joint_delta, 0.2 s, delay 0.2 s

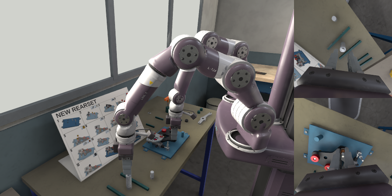R joints -33 22 40 99 -1 19 20, 342 -3 57, 0 0 -100, -24 97 0, 14. L joints 18 33 21 91 -1 35 1, 457 323 106, 0 1 -100, -33 95 1, 33. Torso joints 730. Base. Camera 216 825 623, 29 -87 -39, -95 -32 0

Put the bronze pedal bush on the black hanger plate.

R503499502501512494486510 B500500500
